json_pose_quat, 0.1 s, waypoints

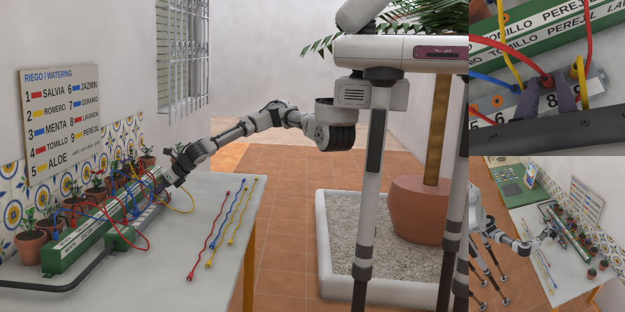R 873 -24 58, 70 1 -72, 2 -100 0, 22. Base. Camera 89 1435 592, 31 -92 -23, -95 -32 2
{"arm": {"position": [0.873, -0.024, 0.058], "rotation": [0.003, -0.926, -0.010, -0.377], "gripper": 0.022}, "base": [0.000, 0.000, 0.000]}

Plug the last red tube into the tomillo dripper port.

{"arm": {"position": [0.867, -0.024, 0.063], "rotation": [-0.001, -0.926, -0.012, -0.378]}}
